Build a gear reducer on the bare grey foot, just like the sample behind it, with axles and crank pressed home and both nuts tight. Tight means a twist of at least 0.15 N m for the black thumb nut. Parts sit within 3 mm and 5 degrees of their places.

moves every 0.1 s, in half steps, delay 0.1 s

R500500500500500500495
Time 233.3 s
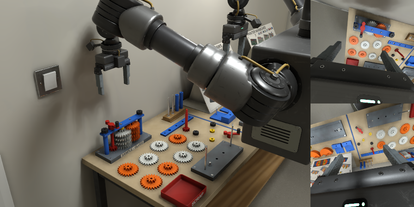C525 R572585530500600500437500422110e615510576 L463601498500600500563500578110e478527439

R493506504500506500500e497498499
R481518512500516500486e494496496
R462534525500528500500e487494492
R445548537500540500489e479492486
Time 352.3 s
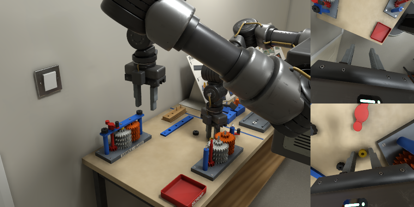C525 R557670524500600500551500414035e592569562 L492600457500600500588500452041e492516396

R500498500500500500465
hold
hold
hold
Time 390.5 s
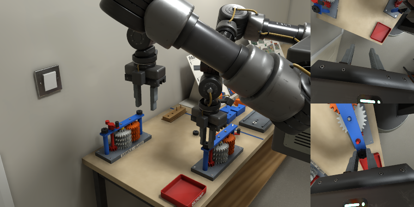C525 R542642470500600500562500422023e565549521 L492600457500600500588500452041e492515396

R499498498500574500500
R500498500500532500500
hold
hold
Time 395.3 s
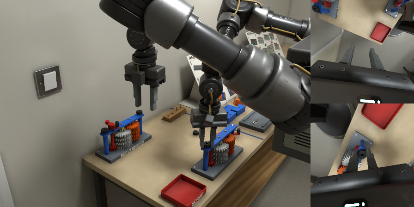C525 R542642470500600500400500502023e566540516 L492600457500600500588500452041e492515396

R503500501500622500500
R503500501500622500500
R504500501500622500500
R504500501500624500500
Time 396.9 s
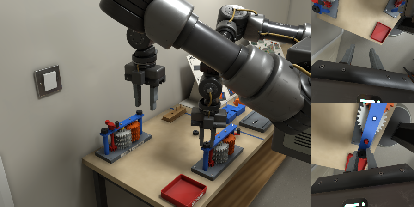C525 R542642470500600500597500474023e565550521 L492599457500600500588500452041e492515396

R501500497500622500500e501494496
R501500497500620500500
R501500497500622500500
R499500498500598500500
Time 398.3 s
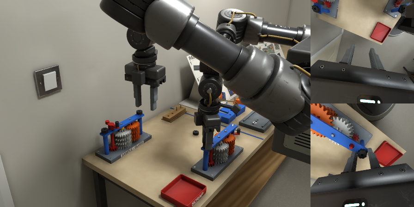C525 R542643470500600500513500401031e565553522 L492600457500600500588500452041e492515396

R500500500500492500500
R500500500500452500500e501482496
R500498500500408500500
R502498499500384500500
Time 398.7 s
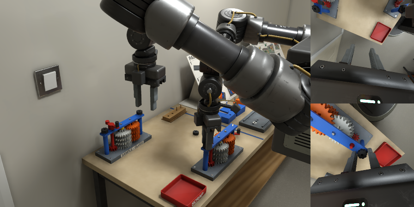C525 R542643470500600500525500403031e565552521 L492600457500600500588500452041e492515396

R502500499500376500500
R500500500500376500500e501474491
R500498500500376500500
R500500500500374500500e503470491
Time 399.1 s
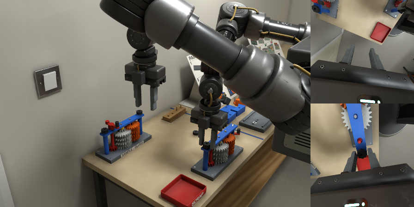C525 R542643470500600500588500452031e565547520 L492600457500600500588500452041e492515396

R502500499500376500500
R500500500500376500500e504468486
R500498500500378500500
R501498502500376500500
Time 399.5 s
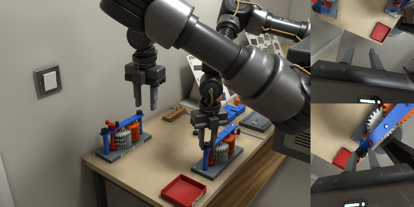C525 R542643470500600500594500535031e566541517 L492600457500600500588500452041e492515396

R502500499500376500500
R500500500500374500500e501492496
R500500500498376501500
R499500503500376500500e501502504
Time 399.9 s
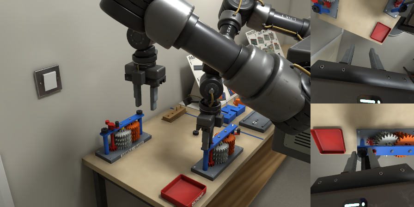C525 R542642470500600500534500594031e566537514 L492600457500600500588500452041e492515396

R501500502500378500500
R501500497500376500500e499502498
R500498500500376500500e500498500
R500500500500376500500e499506503
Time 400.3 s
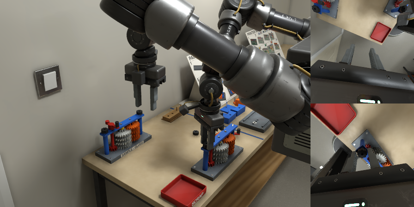C525 R542642470500600500452500588031e567537514 L492600457500600500588500452041e492515396

R501500502500378500500e500500500
R500500500500376500500e500500500
R500498500500384500470e499504504
R500500500500424500500
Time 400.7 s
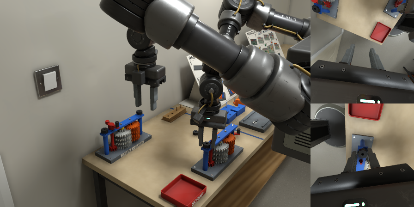C525 R542642470500600500402500521031e567537514 L492600457500600500588500452041e492515396

R500500500500466500500
hold
R502500499500508500500
R502500499500548500500
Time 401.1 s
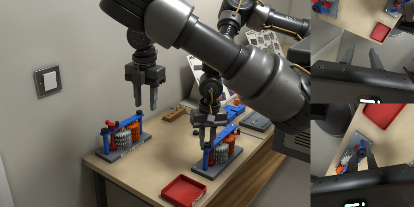C525 R542642470500600500401500486023e566537515 L492600457500600500588500452041e492515396

R502500499500590500500
R502500499500616500500
R502500499500622500500
R502500499500622500500
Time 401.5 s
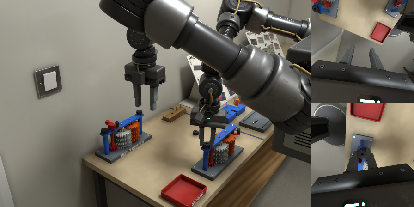C525 R542642470500600500407500536023e566541517 L492600457500600500588500452041e492515396

R502500499500622500500e499526515
R502500499500620500500
R502500499500622500500
R502500499500622500500
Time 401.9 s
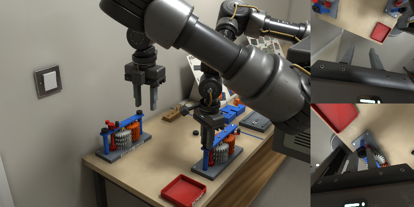C525 R542642470500600500465500593023e566546520 L492600457500600500588500452041e492515396

R502500499500622500500e499514504
R502500499498622501500e501500504
R502500499498620501500
R502500499500620500500e501498502
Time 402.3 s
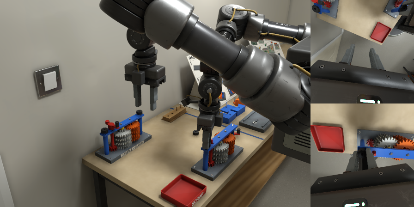C525 R542642470500600500546500589023e565549521 L492600457500600500588500452041e492515396

R502500499500622500500e500498500
R502500499500620500500e501502502
R502500499500620500500e501498502
R502500499501604502500e501492496
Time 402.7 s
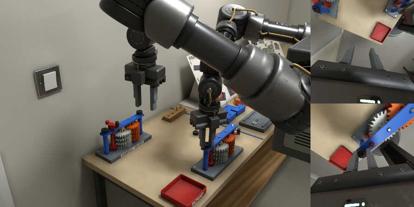C525 R542642470500600500597500525023e565550521 L492600457500600500588500452041e492515396

R502500499500588500500
R502500499500578500500
R502500499500576500500e500496500
R502500499500576500500e500488494
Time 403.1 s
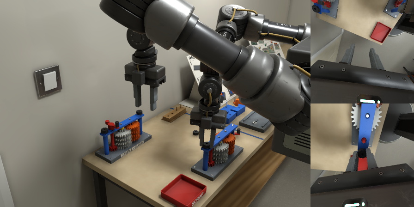C525 R542642470500600500592500461023e565550521 L492600457500600500588500452041e492515396

R502500499500572500500
R502500499500546500500
R502500499500520500500
R502500499500506500500
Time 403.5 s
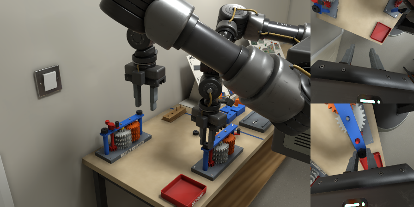C525 R542642470500600500567500426023e565549521 L492600457500600500588500452041e492515396

hold
hold
R500500500500500500500
hold
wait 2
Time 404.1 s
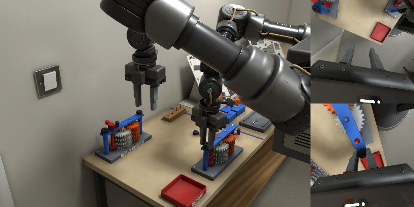C525 R542642470500600500565500424023e565550521 L492600457500600500588500452041e492515396

R502500499500500500515
R502500499500500500508
hold
hold
hold
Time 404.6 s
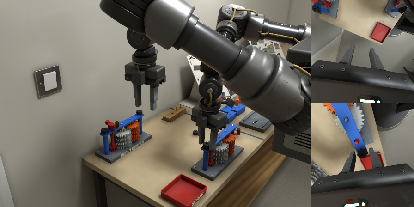C525 R542643470500600500565500424034e565550521 L492600457500600500588500452041e492515396

hold
R500492500
R500476500500502500500
R500462506
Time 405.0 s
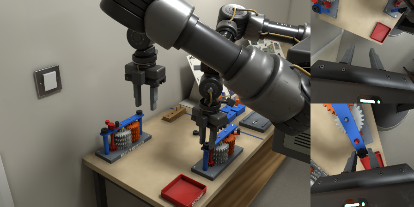C525 R542642470500600500565500424031e565549521 L492600457500600500588500452041e492515396

R500460521500502500500e515456514
R503474541500504500504e521454525
R501496567500506500500e525476544
R501514588500508500500e529500564
